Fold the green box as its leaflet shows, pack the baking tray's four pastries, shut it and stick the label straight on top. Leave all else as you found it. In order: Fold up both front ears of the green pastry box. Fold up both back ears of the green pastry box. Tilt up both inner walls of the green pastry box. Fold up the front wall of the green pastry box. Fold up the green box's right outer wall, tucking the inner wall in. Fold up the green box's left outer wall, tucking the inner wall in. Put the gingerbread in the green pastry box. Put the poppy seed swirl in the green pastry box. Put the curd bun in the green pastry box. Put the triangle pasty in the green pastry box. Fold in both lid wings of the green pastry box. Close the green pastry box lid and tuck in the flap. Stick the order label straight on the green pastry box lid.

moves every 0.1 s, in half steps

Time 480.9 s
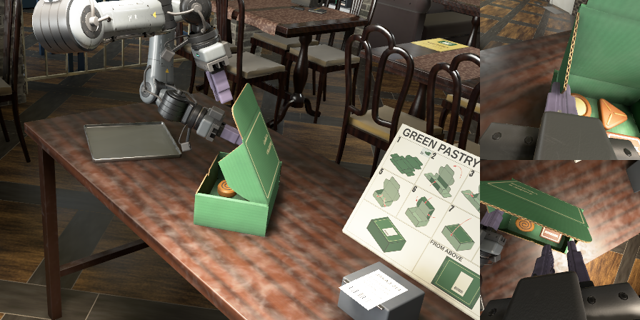C525 R502617574537593498540482410023e432564506 L519660615593534486486498401002e456569657

R531492534482448510500
R531494534482448510500
R531494534483448508500
R528494535482448510500
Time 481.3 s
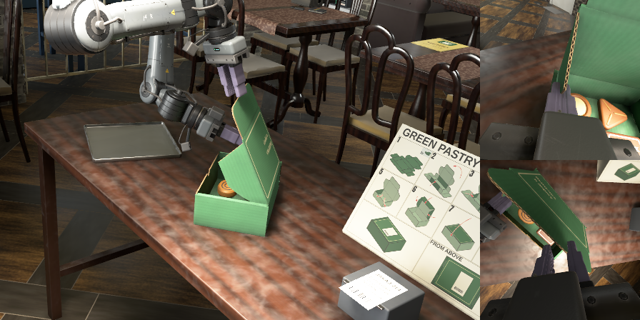C525 R509616582531595499574475437023e434568516 L519660615593534486486498401002e456569657

R531492534481446509500
R532494535483448508500
R532500535483452508500
R526514534488464508500
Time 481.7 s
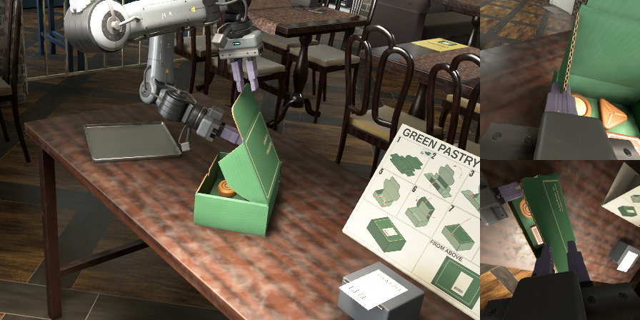C525 R516615590525597496593475475023e441569526 L519660615593534486486498401002e456569657

R512532527496484505500
R493544521499496506519
R479548512501500512500
R478552505502500514536
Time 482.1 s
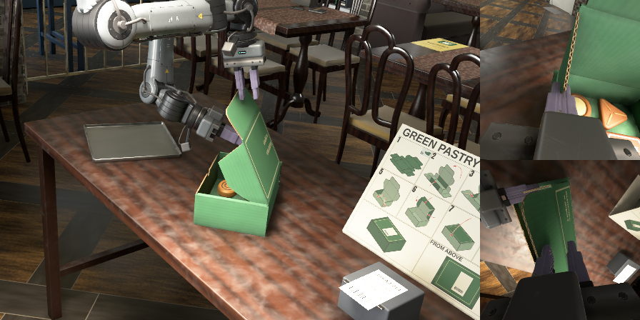C525 R516623594519598496596480483023e441570534 L519660615593534486486498401002e456569656

R484558501504500515500 L502500501
R496562498502502514500
R506564496501502512500
R516560494501500512500
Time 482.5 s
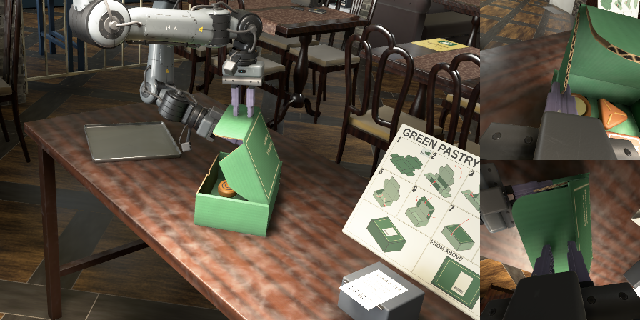C525 R514635595508600499598492482022e437570543 L519661615593534486485498401002e456569657

R520558494503500512500 L497500501500500500500
R526572492502502514520
R526576492503504517500
R518566490504502515500 L478498499496502498505
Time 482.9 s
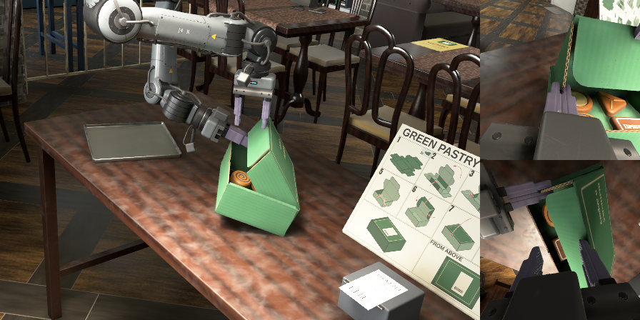C525 R520641595500600500599500483056e442568550 L522660615593534487486499401004e457569656

R485486504497500497500 L494502508502500501500
hold
R497484503501502498510 L496502498499502502505
R506500496 L501500498497502501505
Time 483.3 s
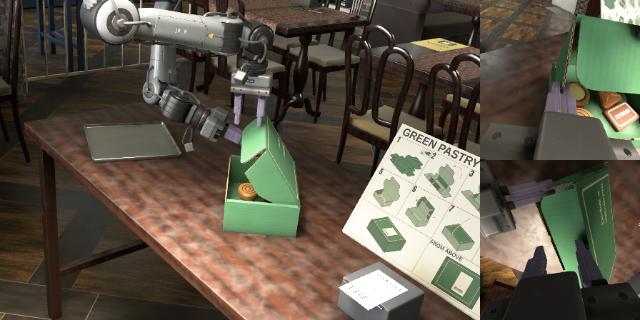C525 R518639595502600500599498484044e441569548 L522661616593534488487500401003e457569656

hold
L497502501500500500500
hold
R505492498
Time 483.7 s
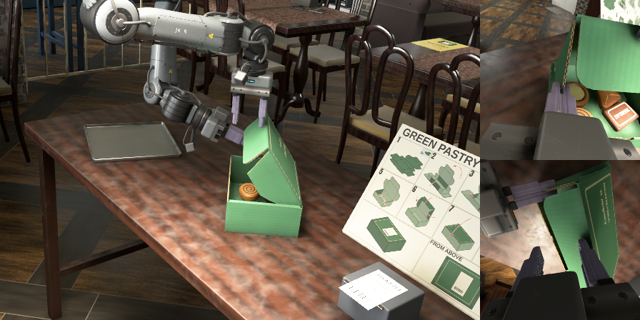C525 R517639595501600500599499484054e441569548 L522661616593534488487500401003e457569656

R507476499499500497508
R519474493500494487500
R527488488497484472500
R523502488496480470500 L496502498
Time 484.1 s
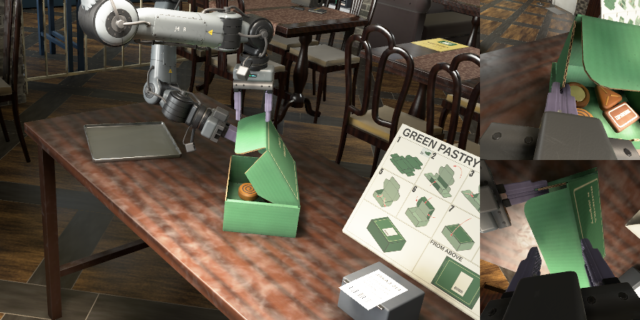C525 R521635594512599499599488490062e441570543 L522661616593534488487501401002e457569656

R519508491498484475500 L498500499499502502505
R513510495500490485500 L498500499
hold
hold
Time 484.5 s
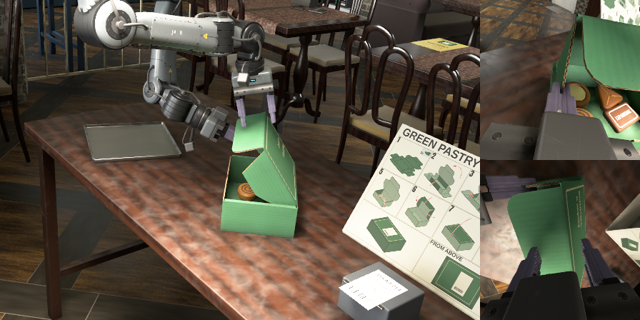C525 R524637593524597500597476498062e441570536 L521661616593535488487501401002e458569657

hold
L500500500498500499500
hold
hold
R500514500500504504500
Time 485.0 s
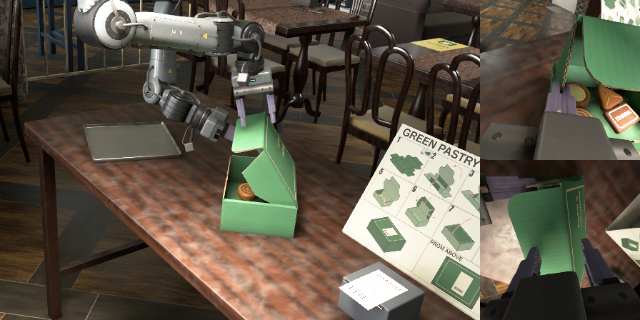C525 R523637593524597500597476498062e441570536 L521661616593535488487500401002e457569656

R501528498500508509500
R507532499499506511500
R512534497499502511494
R519532498501502512500
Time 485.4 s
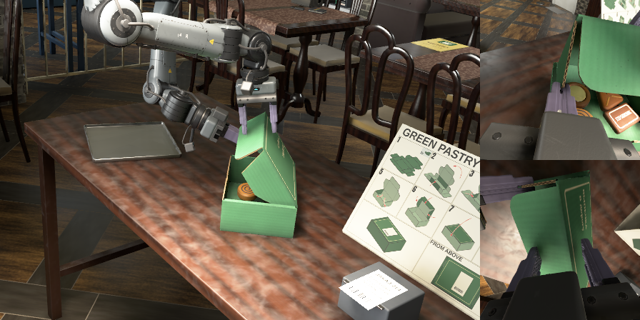C525 R525644592516599499598484494062e444569542 L521661616593535488487500401002e457569656

R519530498501500512483
R522526499499500511500
R518524499499500511500
R512516499501500507500
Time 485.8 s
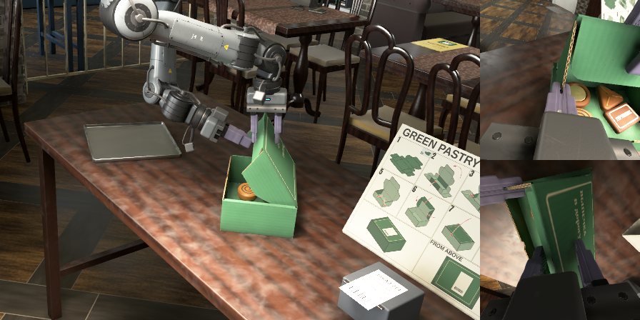C525 R529649592507600499600493494046e451567549 L522661616593535488487500401002e457569656

hold
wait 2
L498500499498502499519
hold
hold
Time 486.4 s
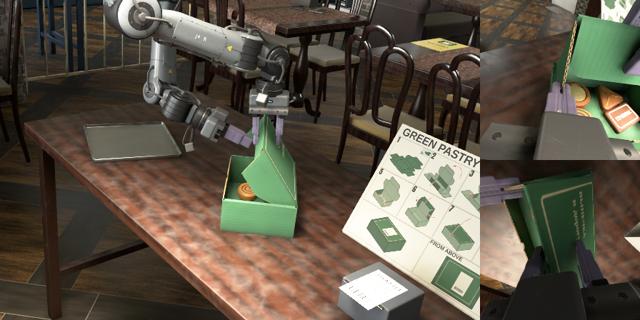C525 R530650592506600500600494494046e452566550 L522661616593535488487500401002e457569656

hold
hold
hold
L489496504
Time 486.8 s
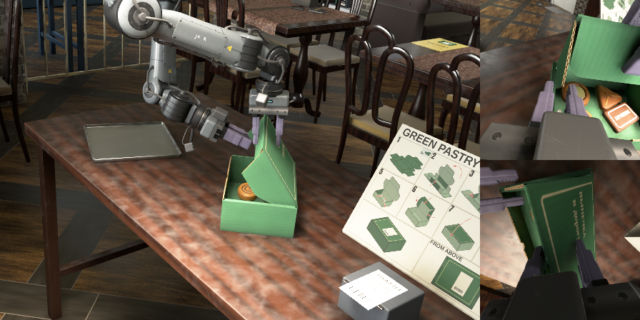C525 R530650592506600500600494494046e452566550 L521661616593534487486500401021e457569656

L469488510
L462482535e498500552
L473482573e498496581
R495508502500500491500 L485482599e495490597
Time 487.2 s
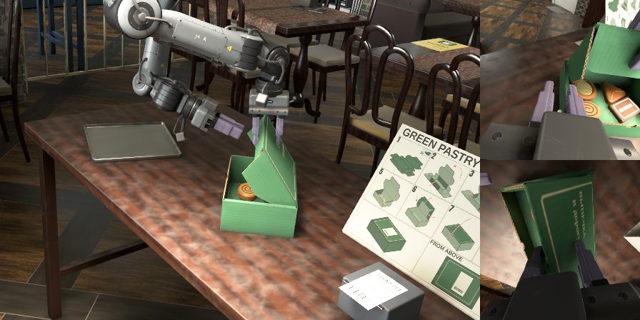C525 R530650592507600500600493494046e452566550 L514657628593535487486500401021e457569668

R485520504497500477500 L492480604e488486598
R474534504497500463500 L491484592e480484586
R467544505497500454500 L493488574e479484565
R467550505497500448500e468508465 L496492547e483490541
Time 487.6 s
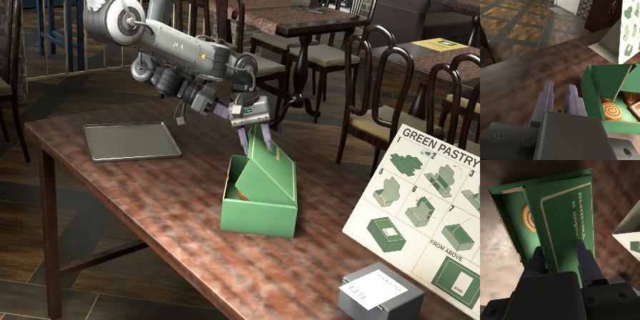C525 R525657593536593497593464494046e444569541 L513654646593535487486500401021e454565687

R472554505497500448500e475506493 L500496520
R477552503498500453500e485502519
R487544500498498457500
R491528500498498475500 L500500500
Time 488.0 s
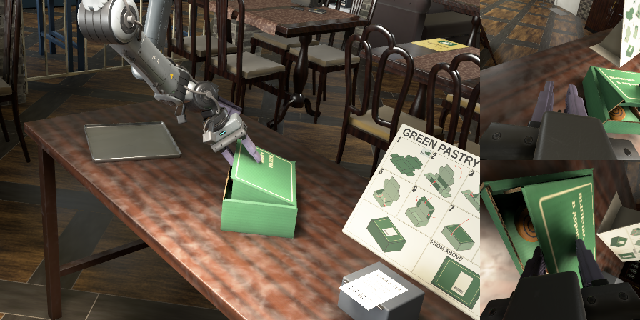C525 R521667593565576496576435495046e441569544 L513653647593534487486500401021e453565689

R491510500501500503500
R488502501502500525508
R487498500501500540500
R482498501502500543520
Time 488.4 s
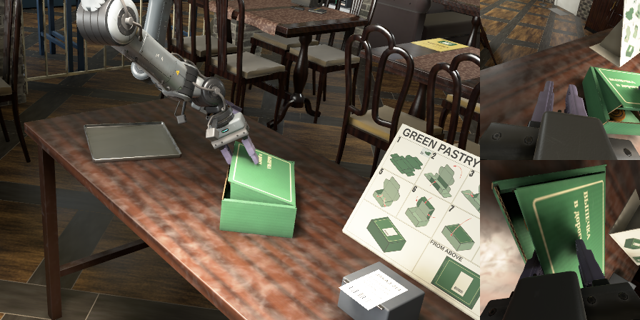C525 R519667593549587496587451494048e441569542 L513653647593534487486500401021e453565689

R479498502502500538500
R478504501502500534528
R481506502502500525500
R486506502502500514500
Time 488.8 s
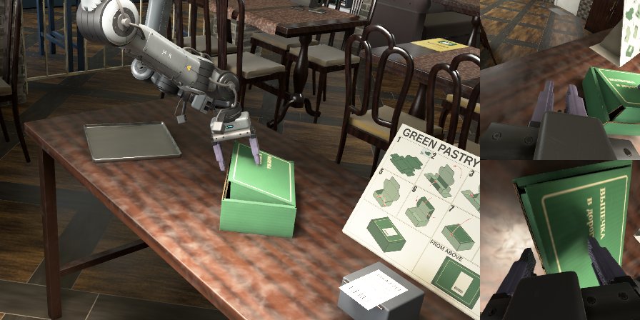C525 R515667594529596498595471494080e441569542 L513653647593534487486500401021e453565689

R488506501501500507500
hold
hold
R494510499
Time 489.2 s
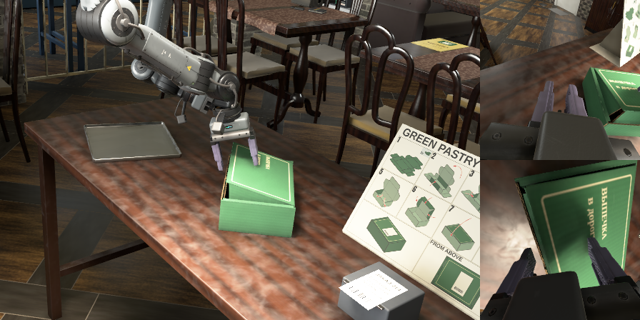C525 R514668594528596498596472494080e441569542 L513653647593534487486500401021e453565689

R489518499
R488524501
R491526500
R493524501
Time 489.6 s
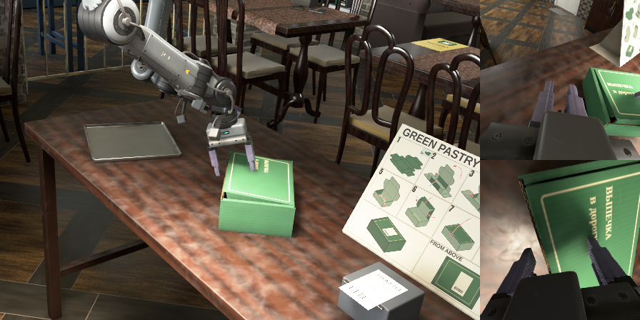C525 R512672594528596498596471493080e441569544 L513653647593534487486500401021e453565689

R494526499
R494526499
R494526499
hold
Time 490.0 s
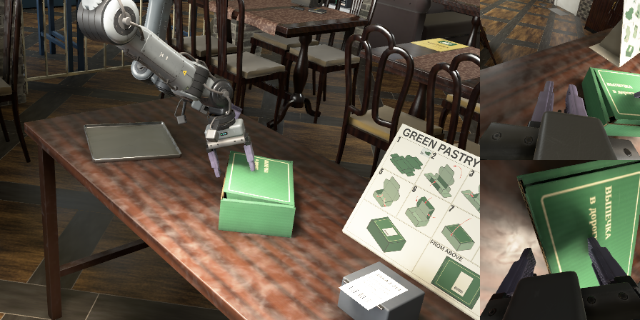C525 R512672594532595498595468493081e441569544 L513654647593534487486499401021e453565689

hold
R494514499
R494502499
R496492500
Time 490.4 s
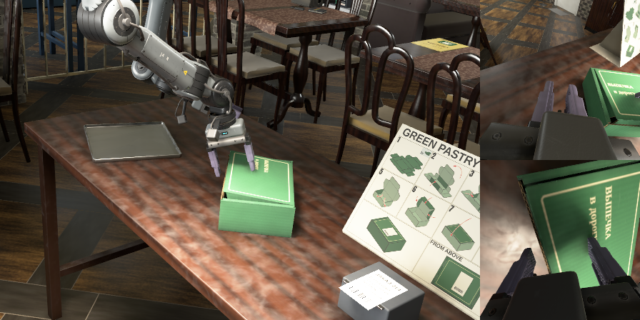C525 R512672594530595498595470493080e441570544 L513653647593534487486500401021e453565689

R500482500
R506476501
R509476500
R504486500
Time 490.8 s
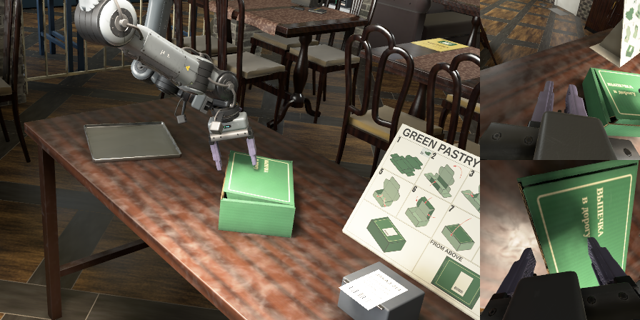C525 R513667594527596498596472494080e440570542 L513653647593534487486500401021e453565689

hold
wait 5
R501500498
hold
hold
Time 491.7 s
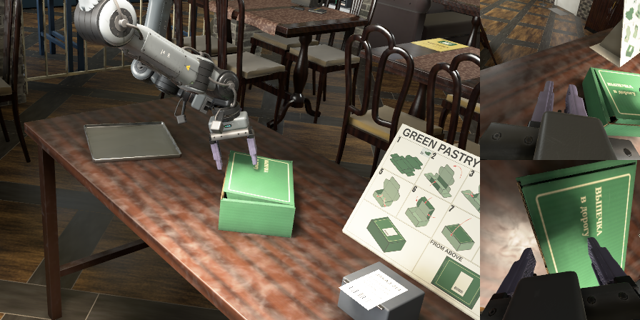C525 R513667593527596498596473494080e440570542 L513653647593534487486500401021e453565689

hold
R498492479
R501484454499500502500 L501500498502502501505
R511486428500500509500 L498504479513510506500
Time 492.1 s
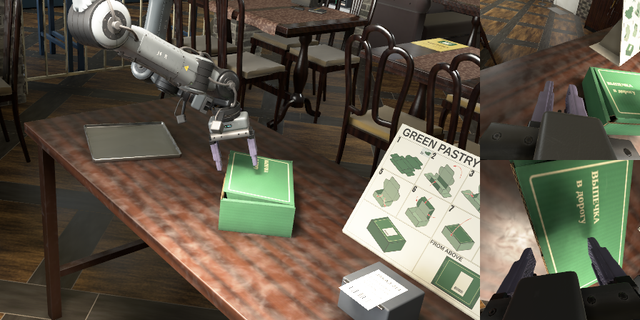C525 R513665587526597498596474494080e438570537 L513654646592536486485501401021e453565689

R526490415502500514500 L500506462524520511514
R534492408501500518500 L500510447533530515500
R535494408502500521500 L499512440538534518518
R538496407501500522500 L498512437539536520500
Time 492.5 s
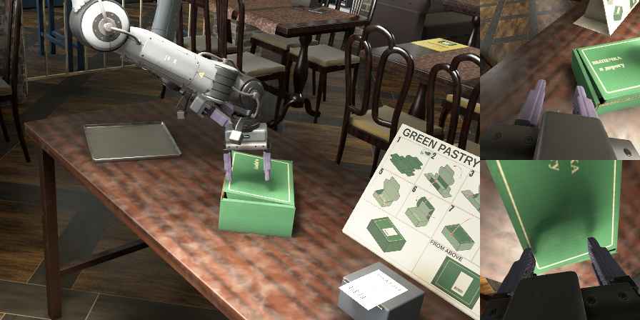C525 R520664566512599499599488493080e439570533 L512656634583551477461523411043e461562693

R537498409501500522500 L497512435539538520507e559476510
R529512432501500516500 L496510437539538520500e561476502
R519530454501500512500 L495510438541538521507e555478495
R507536475 L494512442541538521500e550482488
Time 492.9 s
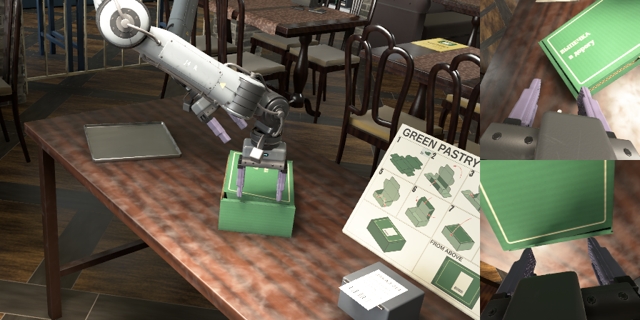C525 R526668552500600500600500493080e450567533 L511658620566570474434540437057e473557693

R504532491 L496510441539536520506e547486480
R498528499 L494510440539536520500e542490471
R500518500 L494510440539538520507
R500510500 L495510443541538521500
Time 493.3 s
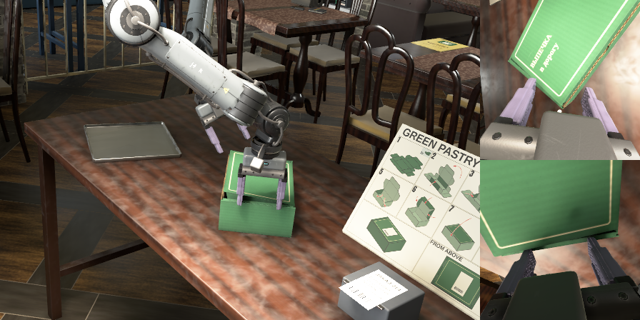C525 R526672552500600500600500494080e454566534 L510661607549586482414543472070e482555687

L495510445541536521500
L498512446538534518500
L499518453535530516500
L505526474521518512500
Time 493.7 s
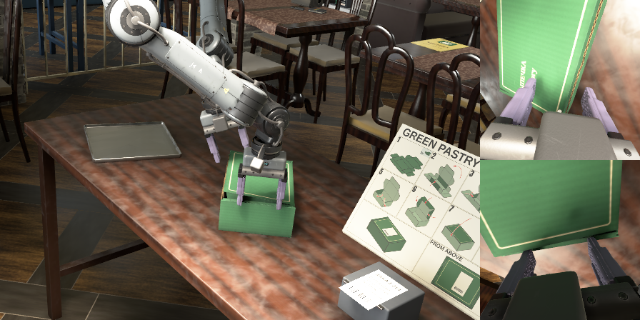C525 R526672552500600501600500494080e454566534 L510664596535594496407535504070e484558671

L512532492
L507522503
hold
hold
L501500503
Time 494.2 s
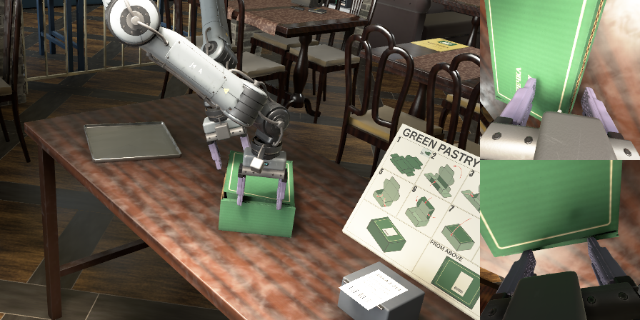C525 R526672552500600501600500494080e454566534 L511668596534594497406534506070e483559666

hold
hold
L508500502
L515500500
L516498499
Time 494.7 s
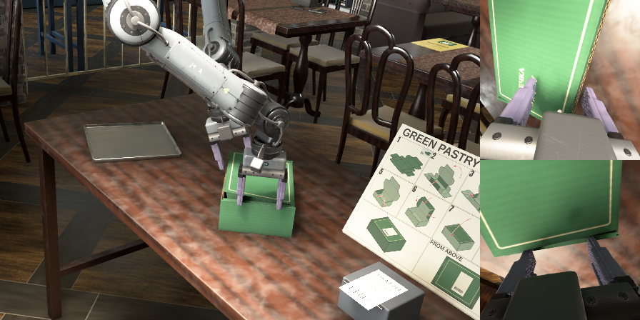C525 R526672552500600501600500494080e454566534 L513668596534594497406534505070e484558665

L514498498
L512500499
L511498501
L508490502
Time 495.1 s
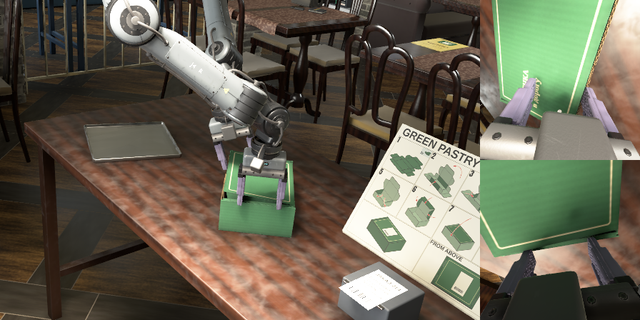C525 R526672552500600501600500494080e454566534 L515667595533594497406534506071e484558665

L508482502
L508480502
L506478501
L506478501
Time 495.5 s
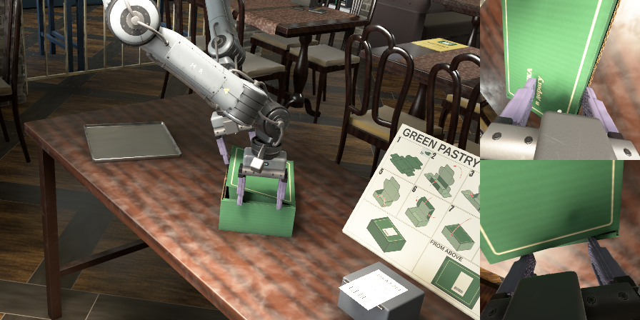C525 R526672552500600501600500493080e454566534 L516663595534594497406534506071e485557667

L506478501
L508478502
L508480502
hold
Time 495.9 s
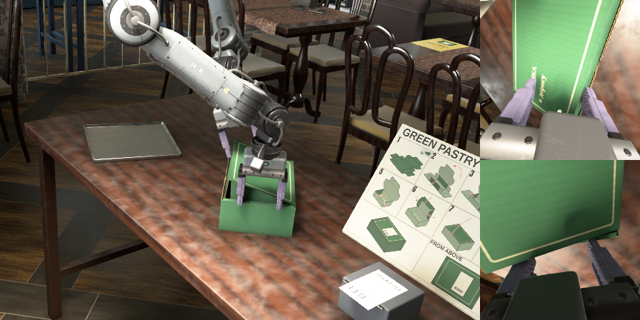C525 R526672552500600501600500493080e454566534 L517659595534594497406534506071e486557670

hold
L502500501
hold
L500502500500500500503
L493514501501500503500
L486526502500500504500
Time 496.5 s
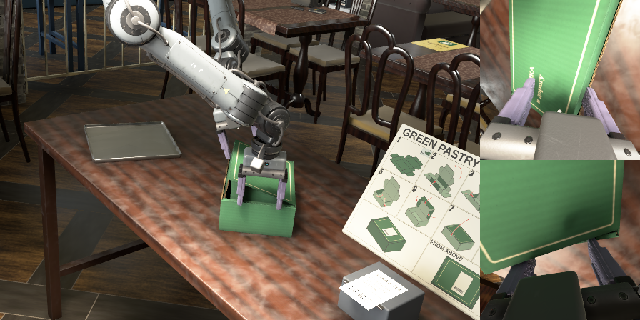C525 R526672552500600501600500493080e454566534 L516661595532595498405532506074e485557669

L482534501499502506500e497504483
L488534501500500504491
L500522500500500496500
L507508499500500487482
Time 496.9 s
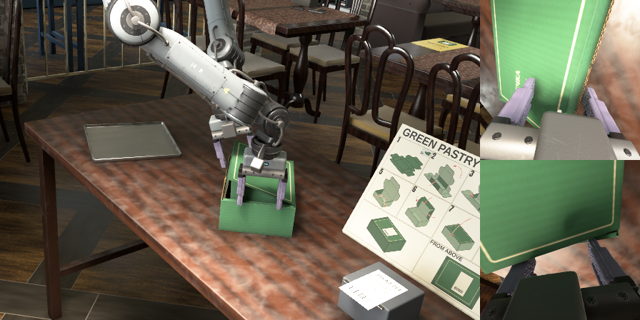C525 R526672552500600501600500493080e454566534 L515667595533594497406533506074e484558666

L513502501499500482500
L511502501499500484500
L505500503500500491500
hold
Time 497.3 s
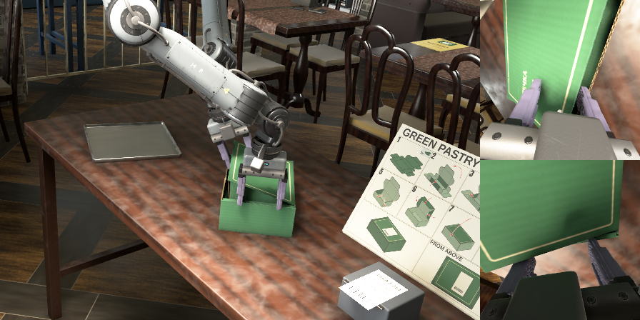C525 R526672552500600501600500493080e454566534 L516667595541591497409542505056e485557665

L504500502
L504500502501500498496
hold
hold
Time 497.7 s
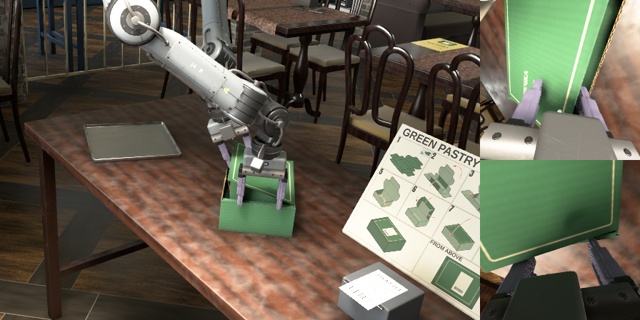C525 R526672552500600501600500493080e454566534 L517667595542591497409542506052e485557665

L504502502499500493500
L508504502499500482490
L511504501500500471490
L508506502497500468500
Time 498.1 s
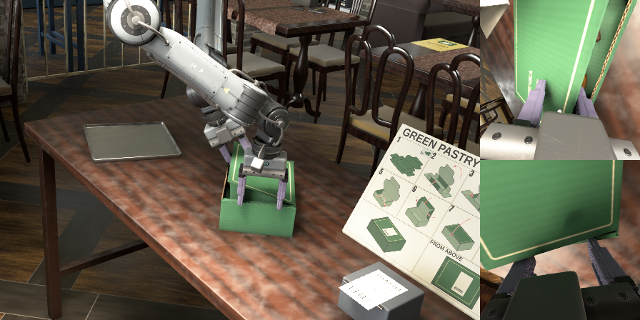C525 R526672552500600501600500493080e454566534 L518667595556583496417556505043e486557662

L511504501498500471503
L511502501499500478500
L506500501500500487500
R496508494 L504498502499500497500
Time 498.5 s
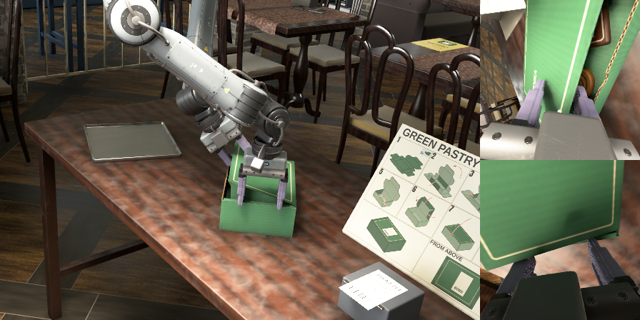C525 R526672552500600501600500493080e455566534 L519668595566575495426567505046e484558657

R496500476 L504490500501498512500
R491490456497500501500 L509478500503498523500
R477476450 L510470498502500529497
R457470458 L512466499500500533496
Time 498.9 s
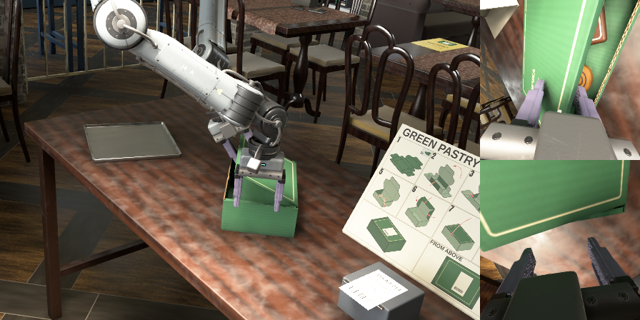C525 R523668544500600500600500493080e449567529 L521662595552585497415552505046e487556664

R430476475e408516480 L514466498500500533509
R416480497 L517468497502500534490
R410482514 L520470500501500536500e500500500
R418482524500500500496 L522470499501500536500
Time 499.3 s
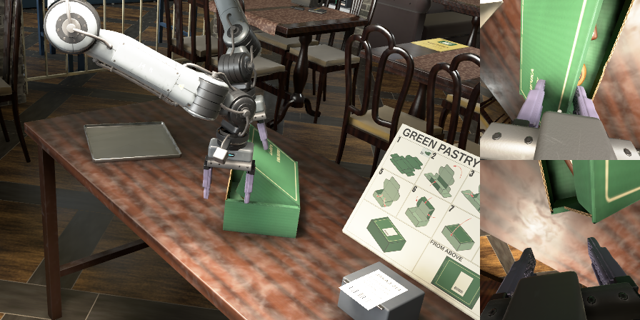C525 R504664544500600500600500493080e428570526 L524655595529596498404529506038e487556669

R443486548 L525470498502500534500
R468492569500500500490 L522474499502500534509
R486494584 L525474498500500533500
R496494582 L521478498500500529500
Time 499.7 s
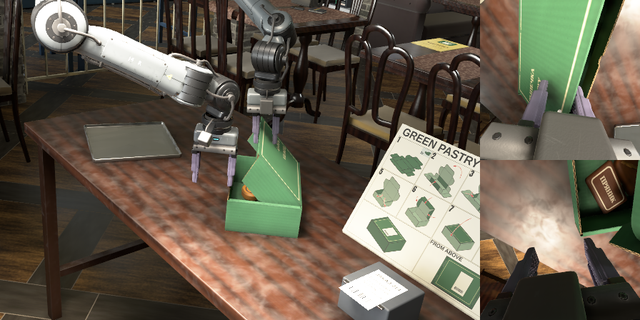C525 R498661559500600500600500493070e422570527 L530649595504600499400504507036e490554660

R498496572 L510488498501500516500
R497498554
R497498530 L498500499499500502500
hold
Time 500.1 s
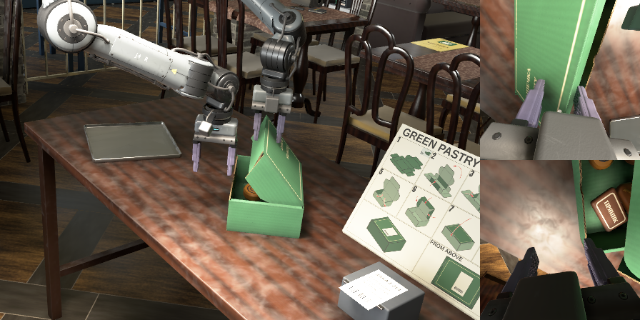C525 R498661569500600500600500493070e424570530 L530648595499600499400499507046e492553656

R500500500 L503500499500500500497
L503500499500498500496
L502500501500498500490
L500502500500500500505
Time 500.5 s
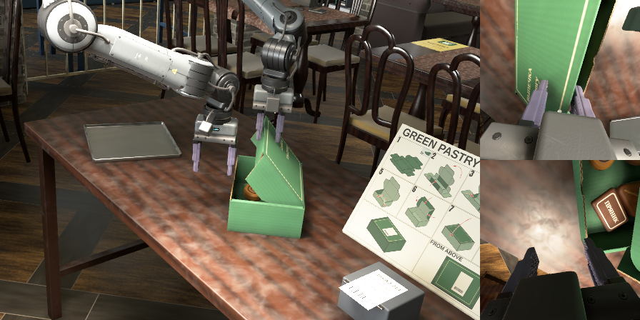C525 R498661569500600500600500493070e424570530 L530648595499600500400499506037e492552655

L497502501500500500509
hold
hold
hold
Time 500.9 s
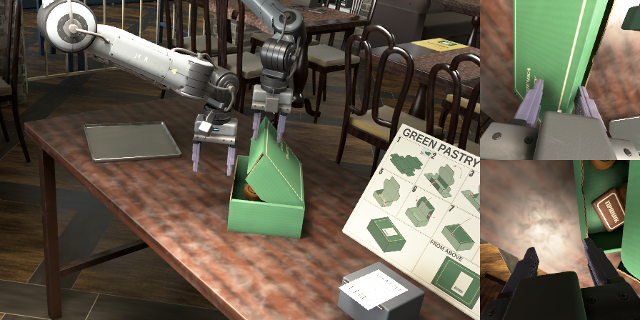C525 R498661569500600500600500493070e424570530 L530648595499600500400499506047e492553656

R511516509499500493510
R522534519500500487520
R526542521499500482500 L503500499501500498497
R522546519499500484500
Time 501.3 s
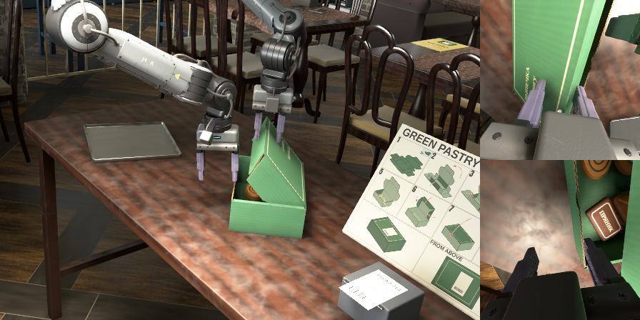C525 R502669573510599499599490493074e429570529 L530648595500600500400500506044e492553655

R515550511500500491500
R511550505
R508552502
R511550501
